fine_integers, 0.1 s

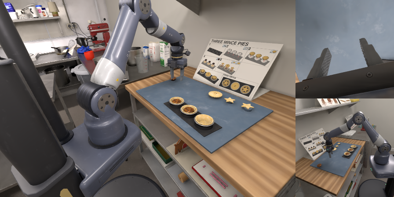R 594 -56 90, -1 0 -100, -13 -99 0, 57. Base. Camera -183 -424 437, 68 54 -49, 58 -81 -9
59410,-5606,9001,31314,-1981,-180,5710,0,0,0

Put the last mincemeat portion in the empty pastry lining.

63584,-2450,8922,31345,-1983,-114,5710,2,4,0
